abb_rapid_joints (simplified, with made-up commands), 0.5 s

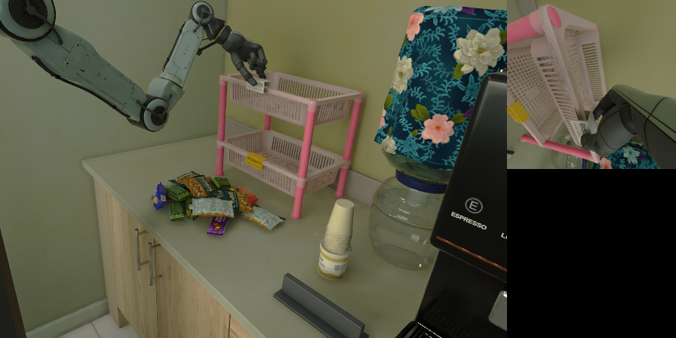R joints 1 45 103 -41 -102 -31, 706 -172 421, -12 -68 -72, 98 -18 1, 12, tips 20 34 149, 21 77 150, 8 54 76, -13 52 67. Torso joints 751. Base. Camera -292 -818 632, 77 49 -40, 56 -82 8
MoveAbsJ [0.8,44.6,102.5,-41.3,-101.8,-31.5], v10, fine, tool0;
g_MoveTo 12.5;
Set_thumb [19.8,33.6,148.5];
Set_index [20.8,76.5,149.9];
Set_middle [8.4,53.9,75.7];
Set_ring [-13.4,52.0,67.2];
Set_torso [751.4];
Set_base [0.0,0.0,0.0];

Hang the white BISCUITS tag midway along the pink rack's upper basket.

MoveAbsJ [1.4,45.4,98.7,-40.5,-99.3,-29.7], v50, fine, tool0;
g_MoveTo 0.0;
Set_thumb [20.7,44.4,145.9];
Set_index [22.8,65.8,147.1];
Set_middle [8.3,53.9,75.7];
Set_ring [-13.4,52.1,67.3];
